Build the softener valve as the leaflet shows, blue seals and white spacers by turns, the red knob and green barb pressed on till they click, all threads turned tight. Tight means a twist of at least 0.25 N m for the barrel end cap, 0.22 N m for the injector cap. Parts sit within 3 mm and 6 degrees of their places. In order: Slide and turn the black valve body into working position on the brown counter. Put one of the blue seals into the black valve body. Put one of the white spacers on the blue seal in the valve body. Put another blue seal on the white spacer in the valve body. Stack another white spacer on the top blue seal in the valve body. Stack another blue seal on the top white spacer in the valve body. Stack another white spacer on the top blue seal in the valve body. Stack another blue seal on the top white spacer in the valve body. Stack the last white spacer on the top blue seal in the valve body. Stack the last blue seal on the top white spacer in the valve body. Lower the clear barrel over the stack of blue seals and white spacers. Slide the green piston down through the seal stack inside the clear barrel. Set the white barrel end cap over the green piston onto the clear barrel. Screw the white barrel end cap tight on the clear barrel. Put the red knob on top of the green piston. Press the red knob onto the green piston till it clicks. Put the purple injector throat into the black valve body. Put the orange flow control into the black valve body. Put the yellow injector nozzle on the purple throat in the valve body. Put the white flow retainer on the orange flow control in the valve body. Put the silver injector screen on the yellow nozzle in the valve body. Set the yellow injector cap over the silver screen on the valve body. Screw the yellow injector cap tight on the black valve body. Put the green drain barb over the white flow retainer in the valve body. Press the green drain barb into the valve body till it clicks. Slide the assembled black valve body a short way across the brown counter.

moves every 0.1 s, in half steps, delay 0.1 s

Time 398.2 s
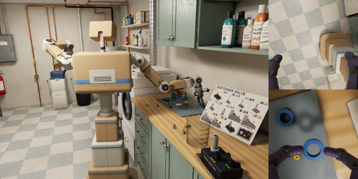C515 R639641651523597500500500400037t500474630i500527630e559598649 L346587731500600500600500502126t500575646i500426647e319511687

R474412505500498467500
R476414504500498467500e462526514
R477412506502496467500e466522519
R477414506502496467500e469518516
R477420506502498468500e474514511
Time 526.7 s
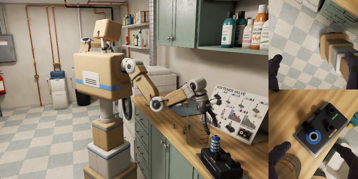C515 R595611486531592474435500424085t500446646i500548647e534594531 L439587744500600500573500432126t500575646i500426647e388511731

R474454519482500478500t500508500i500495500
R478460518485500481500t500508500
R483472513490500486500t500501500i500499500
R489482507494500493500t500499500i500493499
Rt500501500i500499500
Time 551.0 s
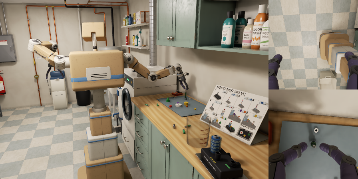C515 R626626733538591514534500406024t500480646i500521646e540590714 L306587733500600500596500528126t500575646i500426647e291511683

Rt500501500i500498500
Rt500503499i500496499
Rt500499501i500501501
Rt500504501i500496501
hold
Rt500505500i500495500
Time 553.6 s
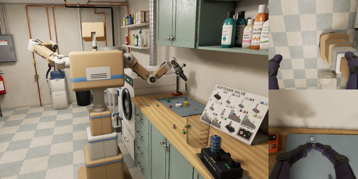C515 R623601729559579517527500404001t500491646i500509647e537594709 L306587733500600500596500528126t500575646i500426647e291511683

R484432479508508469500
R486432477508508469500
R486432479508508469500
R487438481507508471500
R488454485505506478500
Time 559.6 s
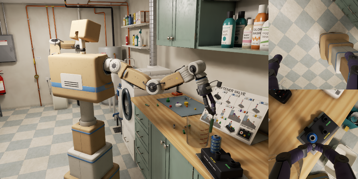C515 R596590485531591473435500424001t500491646i500509647e529568534 L373587727500600500587500451126t500575646i500426647e327511703

R510502481
R507502486
R502504491
R499504496
R498506499
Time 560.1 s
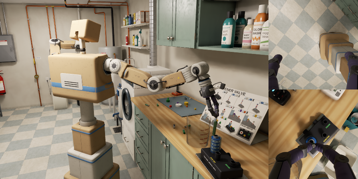C515 R598592481531591473435500424001t500491646i500509647e530564534 L373587727500600500587500451126t500575646i500426647e327511703

R498506499
R498504499
hold
hold
R496498499
R496492499
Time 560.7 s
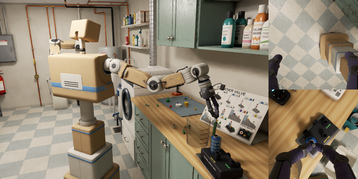C515 R598593481531591473435500424001t500492646i500509647e530565534 L373587728500600500587500451126t500575646i500426647e327511703

R492486502
R487480507
R481482513
R475488517
R479494514
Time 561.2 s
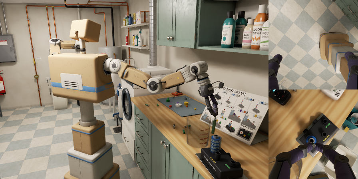C515 R596590483531591473435500424001t500492646i500509647e529566533 L373587727500600500587500451126t500575646i500426647e327511703

R486496508
R491496504
hold
hold
hold
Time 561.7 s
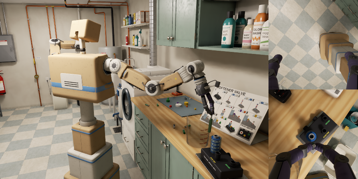C515 R593590485531591473435500424001t500492646i500509647e528570533 L373587727500600500587500451126t500575646i500426647e327511703

hold
hold
hold
R495496497
hold
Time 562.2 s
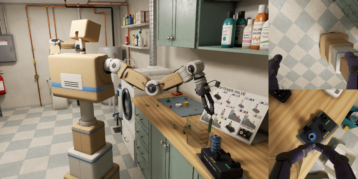C515 R593590485531591473435500424001t500492646i500509647e528570533 L373587727500600500587500451126t500575646i500426647e327511703

hold
hold
R503498497
R511498495
R521498493
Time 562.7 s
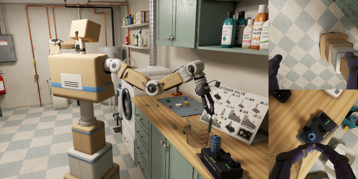C515 R594590485531591473435500424001t500492646i500509647e528569533 L373587727500600500587500451126t500575646i500426647e327511703

R524500490
R518502491
R511502493
R503504497
R499508498
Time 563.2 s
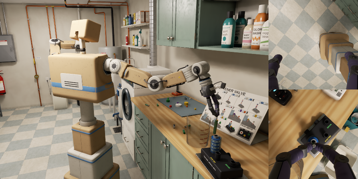C515 R599591483530591473435500424001t500492646i500509647e531563534 L373587727500600500587500451126t500575646i500426647e327511703

R498508499
R496506499
hold
hold
hold
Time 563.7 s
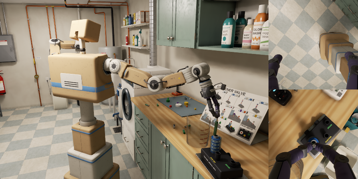C515 R600593483531591473435500424001t500492646i500509647e531564535 L373587728500600500587500451126t500575646i500426647e327511703

R498498499
R498492499
R492484502
R487478507
R481482513
R475488517
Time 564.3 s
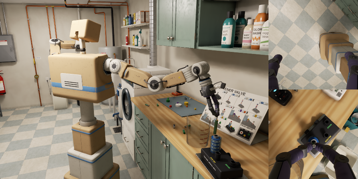C515 R599591484531591473435500424001t500492646i500509647e531564535 L373587727500600500587500451126t500575646i500426647e327511703

R479494514
R486496508
R491496504
hold
hold
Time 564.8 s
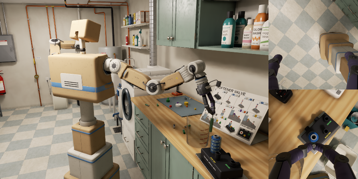C515 R595590487531591473435500424001t500492646i500509647e529569534 L373587727500600500587500451126t500575646i500426647e327511703

hold
hold
hold
hold
hold
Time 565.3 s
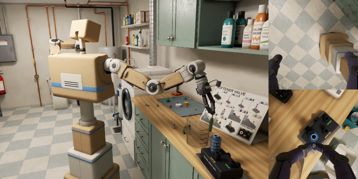C515 R595590487531591473435500424001t500492646i500509647e529569534 L373587727500600500587500451126t500575646i500426647e327511703

hold
R502498493
R508498490
R514500484
R517500479
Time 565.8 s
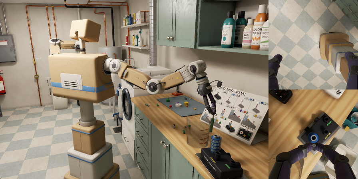C515 R596590486531591473435500424001t500492646i500509647e530567534 L373587727500600500587500451126t500575646i500426647e327511703

R514500482t500508497i500486494
R507502488
R502506493
R499508498
R498508499
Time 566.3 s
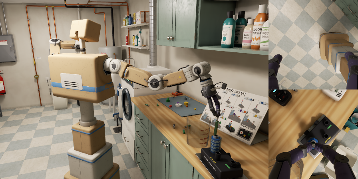C515 R600592482531591473435500424001t500491646i500509647e532562535 L373587727500600500587500451126t500575646i500426647e327511703

R496504499
R496504499
hold
hold
hold
R496496499
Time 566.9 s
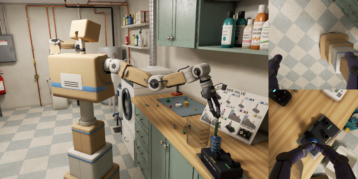C515 R600593482531591473435500424001t500491646i500509647e532563535 L373587728500600500587500451126t500575646i500426647e327511703

R496490499
R492484502
R487478507
R481482513
R475490517
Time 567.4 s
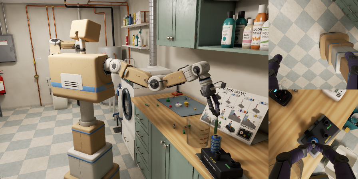C515 R599590483531591473435500424001t500491646i500509647e531563534 L373587727500600500587500451126t500575646i500426647e327511703

R479494514
R484496510
hold
hold
hold
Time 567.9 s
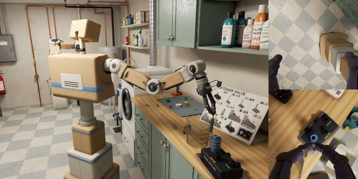C515 R596590486531591473435500424001t500491646i500509647e529568534 L373587727500600500587500451126t500575646i500426647e327511703

R499496496
R500496494
R504498491
R507500488
R511500485
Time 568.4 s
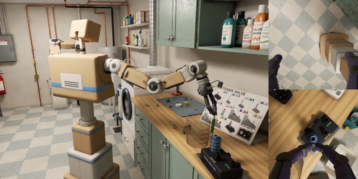C515 R597590485531591473435500424001t500491646i500509647e530566534 L373587727500600500587500451126t500575646i500426647e327511703

R511498485
R509500485
R507500488
R506500490
R502500493
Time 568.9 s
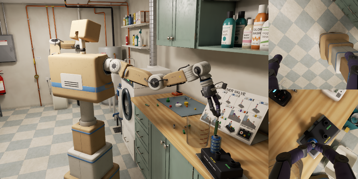C515 R600591481531591473435500424001t500491646i500509647e532561534 L373587727500600500587500451126t500575646i500426647e327511703

hold
R498496499
R498496499
hold
hold
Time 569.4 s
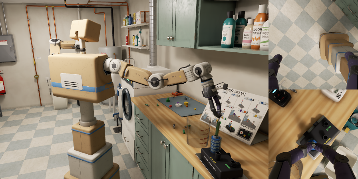C515 R601592481531591473435500424001t500491646i500509647e532560534 L373587727500600500587500451126t500575646i500426647e327511703

R496496499
hold
R494498500
hold
R494498500
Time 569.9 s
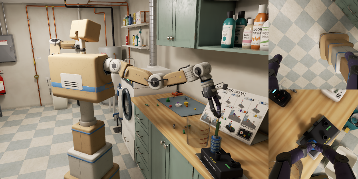C515 R600592481531591473435500424001t500491646i500509647e532560534 L373587727500600500587500451126t500575646i500426647e327511703

R494500500
R496502499
R496504499
R496506499
R496506499
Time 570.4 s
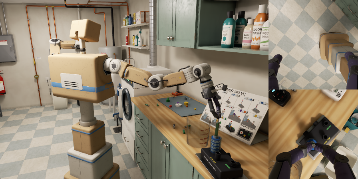C515 R600593481531591473435500424001t500491646i500509647e532561534 L373587727500600500587500451126t500575646i500426647e327511703

R496502499
R496500499
hold
hold
hold
R498500501
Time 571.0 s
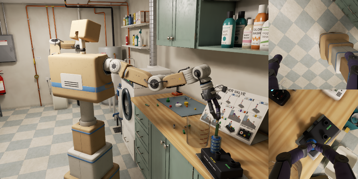C515 R600595481531591473435500424001t500491646i500509647e532562535 L373587727500600500587500451126t500575646i500426647e327511703

R496502501
R496508501
R495512503
R495518503
R497520503
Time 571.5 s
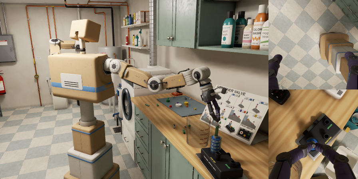C515 R600598481531591473435500424001t500491646i500509647e531564535 L373587727500600500587500451126t500575646i500426647e327511703

R496524501
R496530501
R496534501
R496536501
R496536499
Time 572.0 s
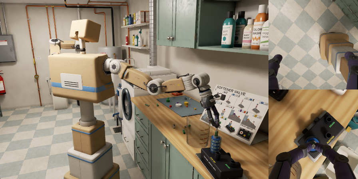C515 R600606482531591473435500424001t500491646i500509647e530569536 L373587727500600500587500451126t500575646i500426647e327511703

R496534499
R496530501
R498522501
R498512499
R496506499
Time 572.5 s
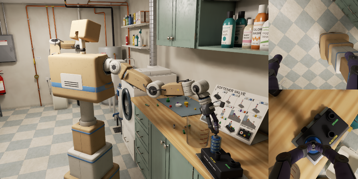C515 R600615482531591473435500424001t500491646i500509647e530572538 L373587727500600500587500451126t500575646i500426647e327511703

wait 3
Rt500507497i500490496
Rt500502499i500497499
Rt500499500i500501500
Rt500497500i500503500
Rt500495500i500505500
